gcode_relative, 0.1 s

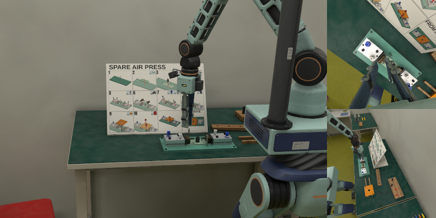R 314 309 102, 1 0 -100, 83 -56 0, 24. Base. Camera -1107 630 649, 93 -15 -33, -15 -99 3

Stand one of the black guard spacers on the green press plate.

G91 G1 X12.4 Y-19.0 Z2.9 A0.0 B0.0 C0.0 S30.4
